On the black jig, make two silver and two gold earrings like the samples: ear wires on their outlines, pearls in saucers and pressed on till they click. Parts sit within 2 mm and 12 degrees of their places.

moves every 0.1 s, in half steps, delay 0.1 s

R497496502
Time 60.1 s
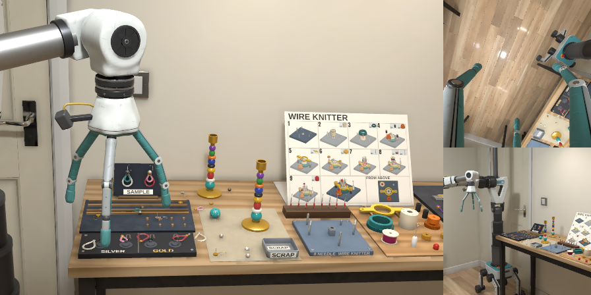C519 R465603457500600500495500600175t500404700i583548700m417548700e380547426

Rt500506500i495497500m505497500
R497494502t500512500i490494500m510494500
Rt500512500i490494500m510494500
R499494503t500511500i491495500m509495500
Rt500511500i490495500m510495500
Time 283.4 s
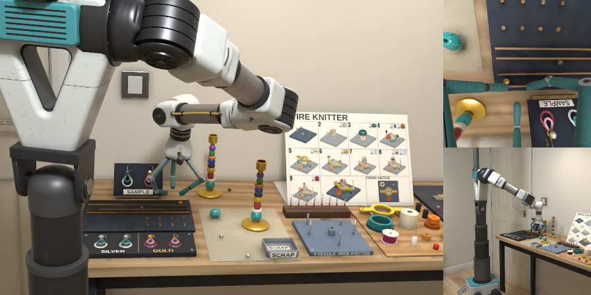C519 R477675625493599507407491535040t500474668i523513668m477513667e537579550

R498538501
R497538499
R497526499
hold
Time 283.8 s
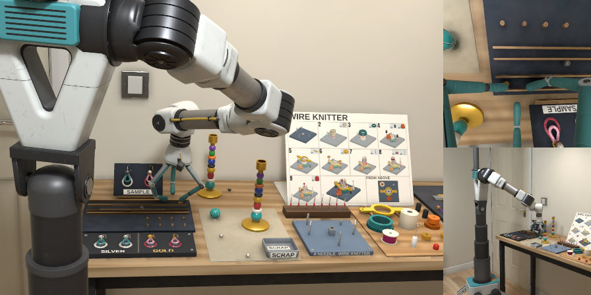C519 R477680625493599507407491535040t500474668i523513668m477513667e535581550

hold
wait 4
Rt500498502
R499502498
R509502499
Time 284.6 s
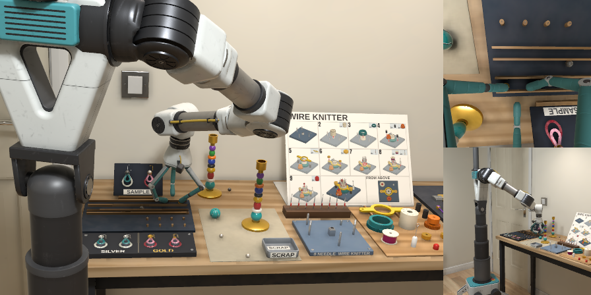C519 R477681625493599507407491536039t500474667i523513668m477513667e534582550

R519502500
R529502501
R533502501
Rt500496503
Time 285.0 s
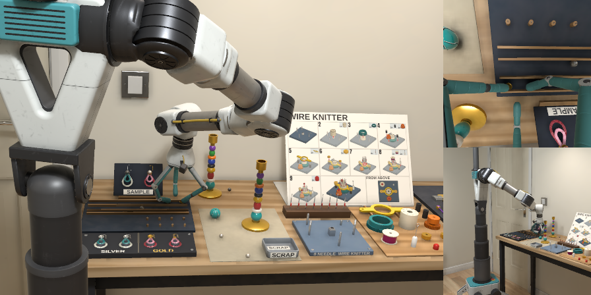C519 R479681626493599507407491535039t500475667i523513668m477513667e535581549

R513496499t500498501
R506486499
R503474498
R500462500
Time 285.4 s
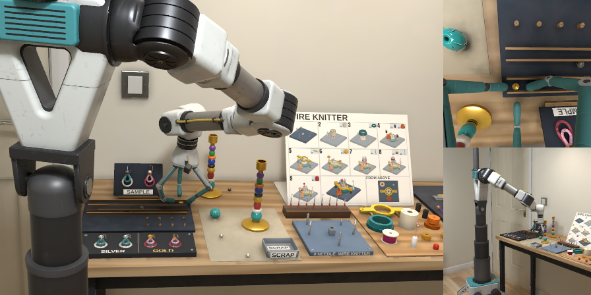C519 R482681626493599507407491536041t500472669i523513668m477513667e537581548

R497458499t500501499
R497468499
hold
hold
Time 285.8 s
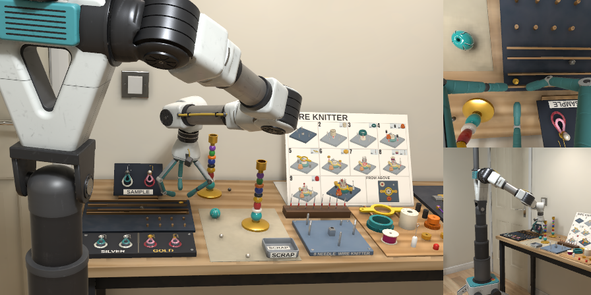C519 R482676626493599507407490535040t500473668i523513668m477513667e538579548

hold
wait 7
R500500496499512498500
R503500493497524495500
R507504491495538491500
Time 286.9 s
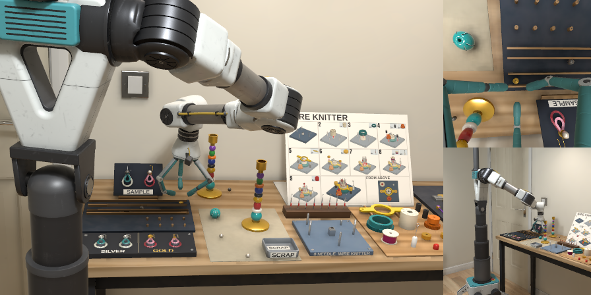C519 R482675626493599507407491536040t500473668i523513668m477513667e539579548

R508504490494546490500
R510506489493552488500
R510506489493554488500
R510510489495552487500e482510509
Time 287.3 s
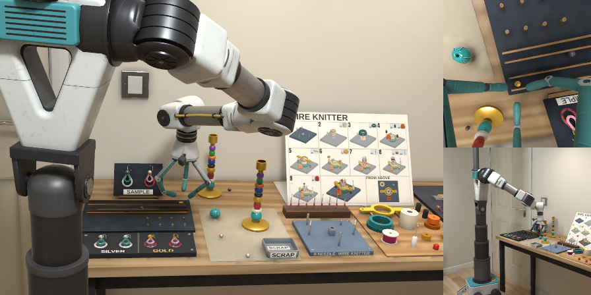C519 R484676625499600505418496556040t500473668i523513668m477513667e537580548

R510516489497548488500
R507522491497534490500
R503526493
R501520497
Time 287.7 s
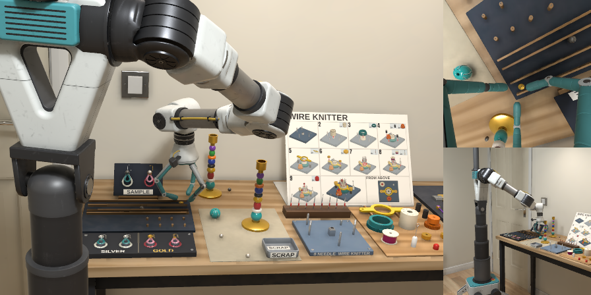C519 R486679623506600502435503576040t500473668i523513668m477513667e534582549

hold
R504504500
R509500499
R514498501
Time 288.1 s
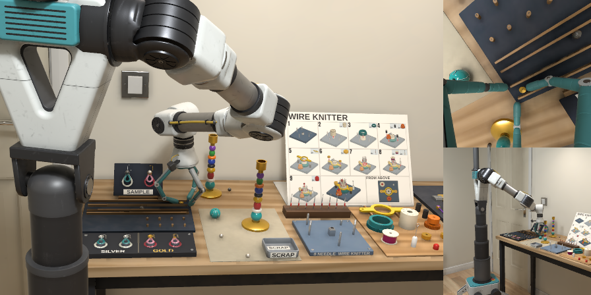C519 R487682623507600501438504578040t500473668i523513668m477513667e532584550

R517496501
R519496500
R519496500
R519498500
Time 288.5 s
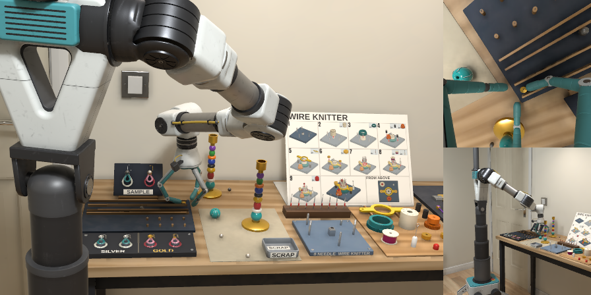C519 R490682623507600501438504578040t500473668i523513668m477513667e533583549

R517498501
R512498500
R504496500
R497488499
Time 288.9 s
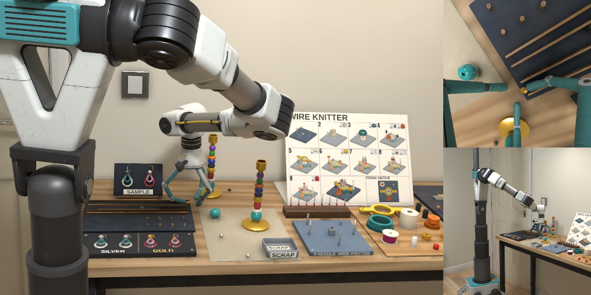C519 R493682623507600501438504578040t500473668i523513668m477513667e535583548

R492480498t500503500i497499500m502499500
R486474497498500501500t500509500i493496500m507496500
R482476497495500503500t500502499i497498499m503499499
R479480496491500505500t500510495i488493494m512493494
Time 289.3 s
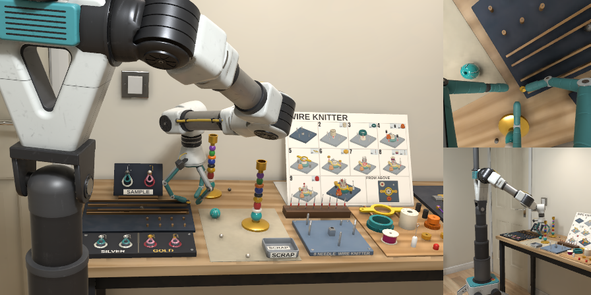C519 R492680624507600501438504578034t500477668i520512668m480512667e535582549

R477486497491500505500t500504500i497498500m503498500
R482492497493500504500t500503502i497498502m503498502
Rt500499502i500500502m500500502
Rt500510495i488493494m512493494
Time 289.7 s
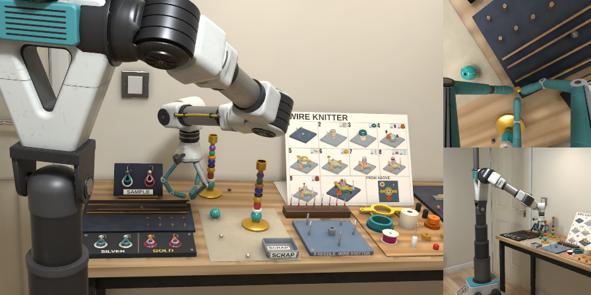C519 R489678623504600496437505578019t500483667i514508667m486508666e534581550

Rt500502500i500500501m500500501
Ri503502502m497502502
Rt500495503
hold
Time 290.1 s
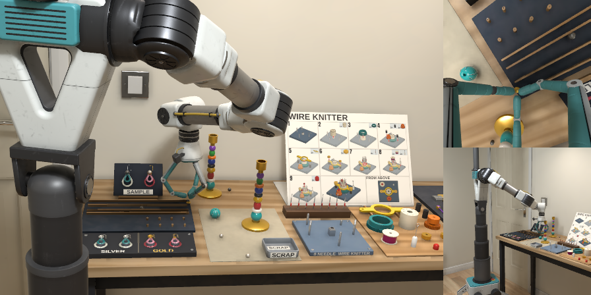C519 R489678623504600496438506578015t500486667i512507667m488507667e533581551

hold
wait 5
R497484499
R497472499500498500500
R498468501500482500500
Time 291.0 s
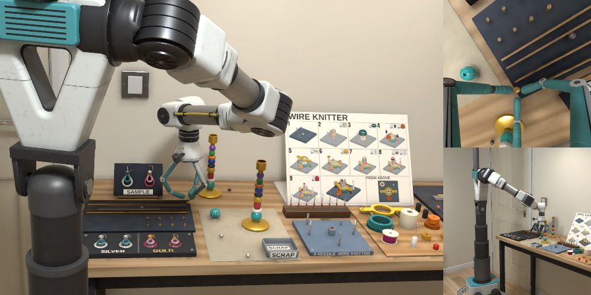C519 R489677623504600496437506578018t500485667i513508667m487508667e534581551

R499476503500468500500
R499502503500468500500
R500522500500478500500
R499526498
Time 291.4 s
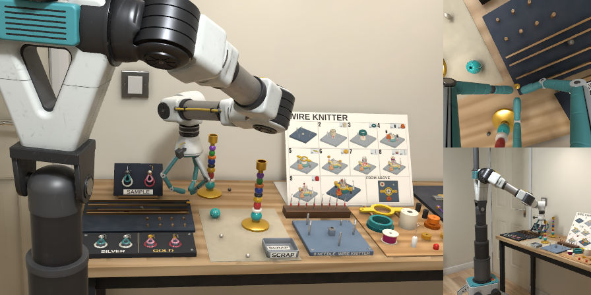C519 R489674623504600496429506570018t500485667i513508667m487508667e535579551

hold
R499506498
hold
hold
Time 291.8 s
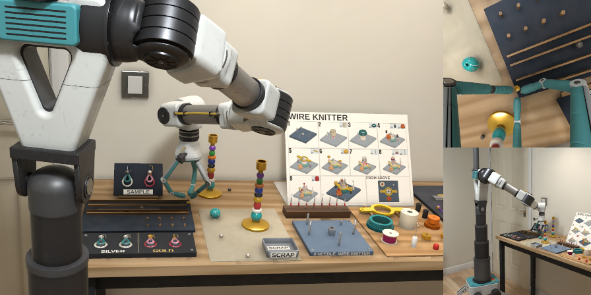C519 R489677624504600496425506566018t500485667i513508667m487508667e534581551

hold
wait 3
R499508498e499498503
R499518498
R497526499
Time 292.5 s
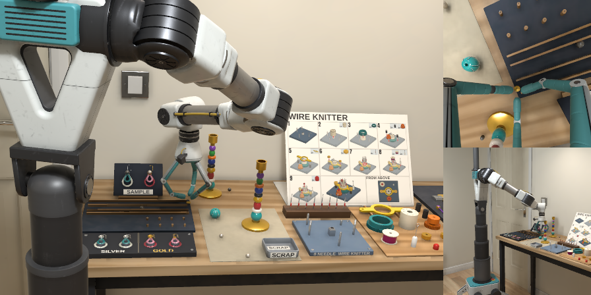C519 R489678623504600496425506566018t500485667i513508667m487508667e533581551

R496528498
R496522498
hold
hold
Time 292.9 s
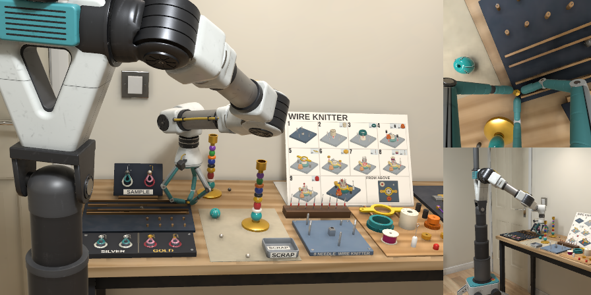C519 R489683623504600496425506566018t500485667i513507667m487508667e532582551

Rt500503500i498499500m502499500
Rt500505500i496498501m504498501
Rt500500501
Rt500499500i496498501m504498501
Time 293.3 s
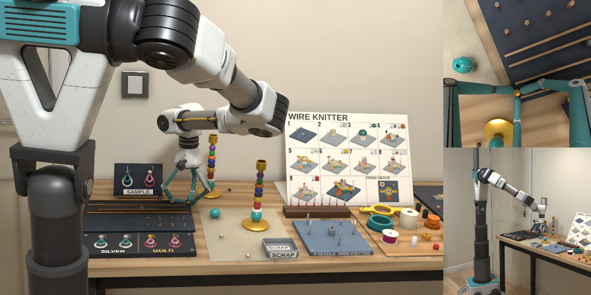C519 R489683624504600496425506566013t500486668i511506667m489506667e532582551

Ri496498500m504498500
Ri495498500m504498500
Rt500503498i499500499m501500499
Rt500504498i498500499m502499499
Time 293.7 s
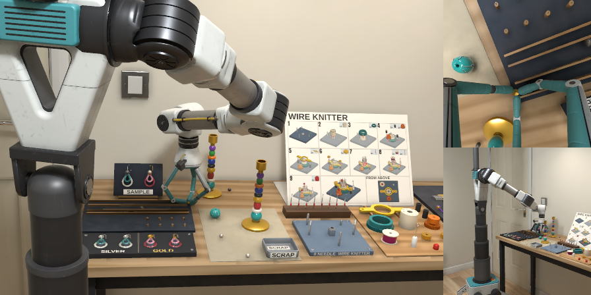C519 R489682624504600497425505566010t500485668i508504667m491504667e532582552

hold
R498498497i498499499
hold
R498496497
R499494498
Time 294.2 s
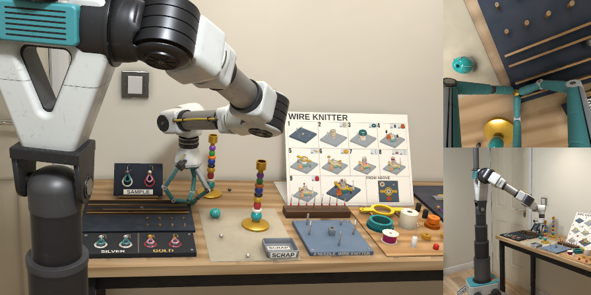C519 R489683624504600496425506566010t500486667i509505667m491505667e532582551

hold
R497496499
hold
hold
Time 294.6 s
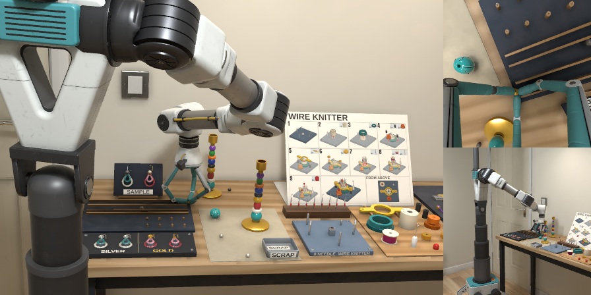C519 R489682623504600496425506566007t500488666i508505666m492504667e532582551

R497484499
R499472494500498500500
R496462470500496500500
R493462437500492500500
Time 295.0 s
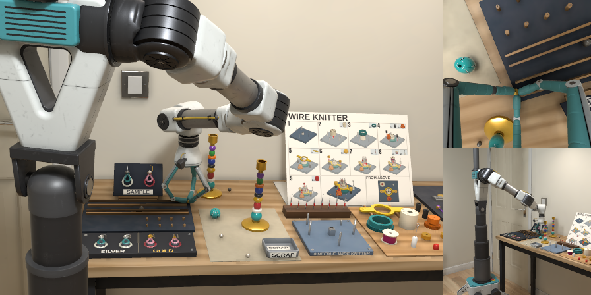C519 R489681624504600496425506566007t500488666i508504666m492504667e533581551

R489470399500488500500
R485478369500484500500
R483486351500480500500e568492427
R480490342500480500500e566492423
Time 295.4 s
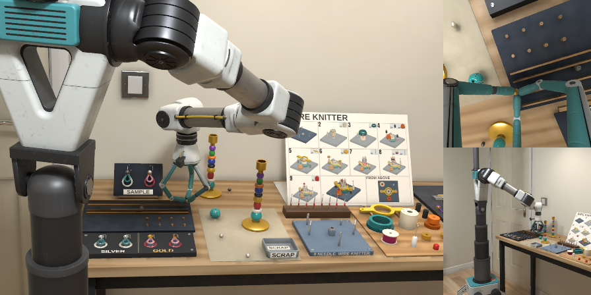C519 R488676611505600497422505562007t500488666i508504666m492504667e541580544

R481490339498480501500e560490425
R481490339498480501500e554494426
R480490346498480501500e547494430
R483492359497482499500
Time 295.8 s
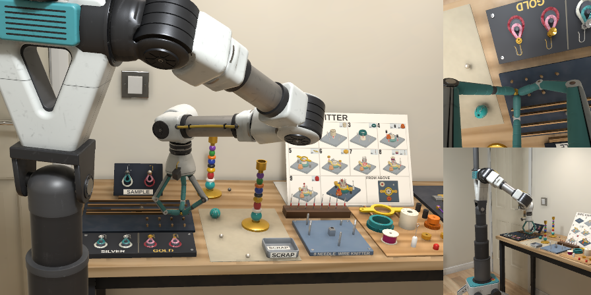C519 R485675587505600498415505553007t500488666i508504666m492504667e551579532

R484500388497486499500
R490508420499490498500
R493508453500494500500
hold
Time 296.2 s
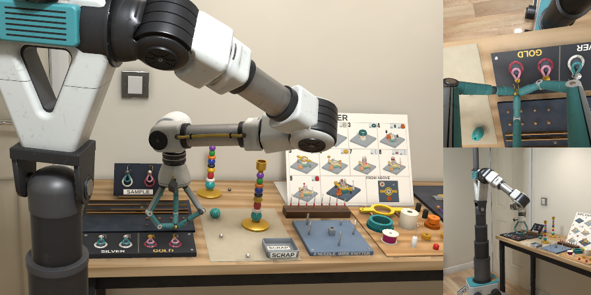C519 R483675568505600498411506546007t500488666i508504666m492504667e555580524

hold
hold
hold
hold
hold
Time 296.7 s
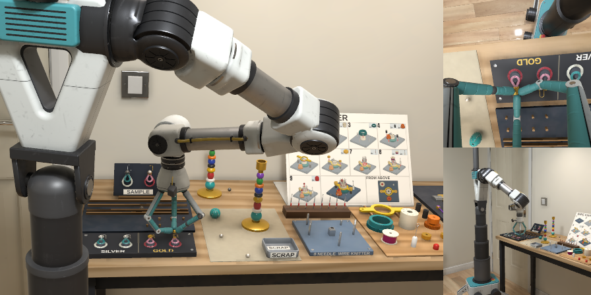C519 R483675565505600498411505544007t500488666i508504666m492504667e556580523

hold
R498506501
R497512502
R496518500
R496518500
hold
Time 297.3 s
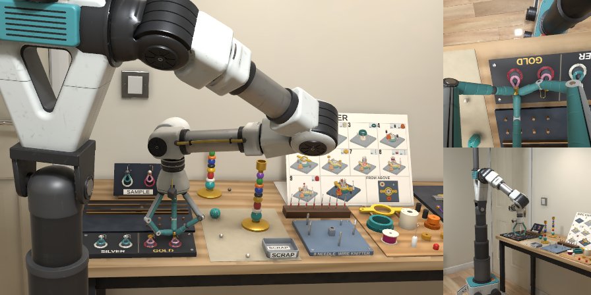C519 R483678565505600498411505544007t500488666i508504666m492504667e555581523

hold
R498502497
hold
hold
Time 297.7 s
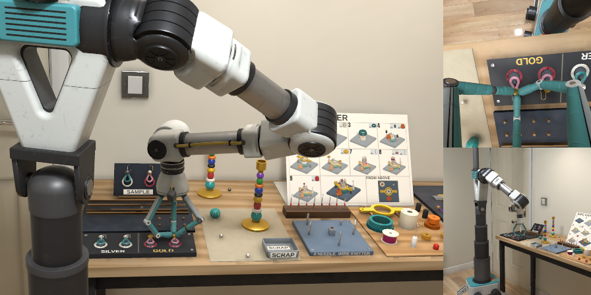C519 R483679565505600498411505544007t500488666i508504666m492504667e555581523

hold
hold
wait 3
Ri499499500
Ri499500500m501500500
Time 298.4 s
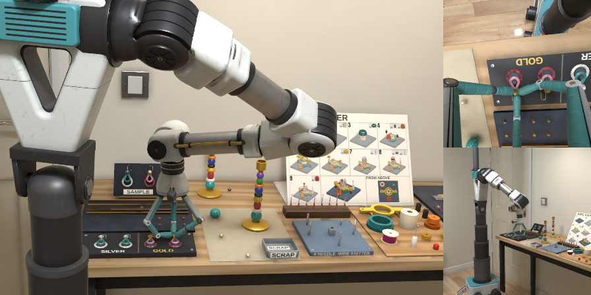C519 R483679565505600498411505544007t500488666i508505666m492504667e555581523

Rt500499500i501501500m499501500
Rt500498500i502501500m498501500
Rt500497500i503501500m497501500
Ri504502500m496502500
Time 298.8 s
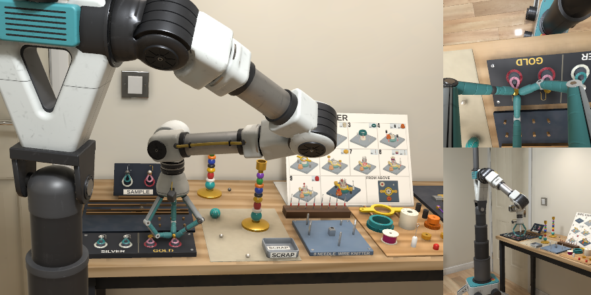C519 R483679565505600498411505544010t500487666i509505667m491505667e555581523

Rt500499500m496502500
Rt500500501
R499490498t500500501i501501501
R499478498
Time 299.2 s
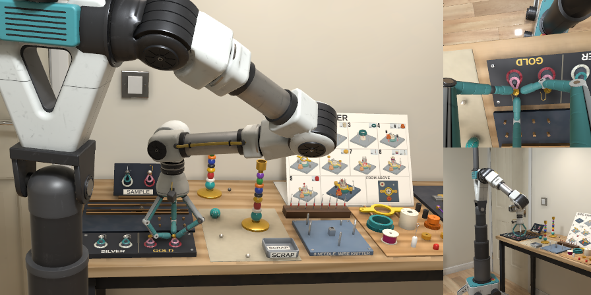C519 R483679565505600498411505544017t500485667i513507667m487507667e555581523

R508458502
R524440509501500502500
R547426516502500503500
R574420526503500505500
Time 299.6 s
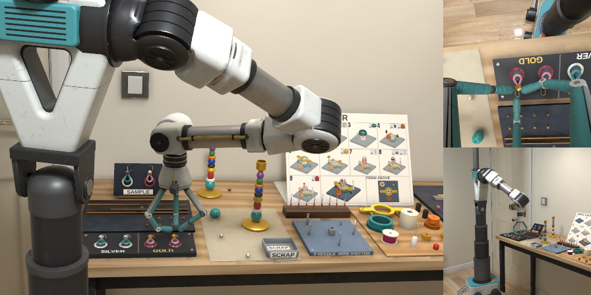C519 R485673566504600498410505544017t500485667i513508668m487507667e557579522

R578432526502500508500
R569452522
R546474514503500505500
R524488509
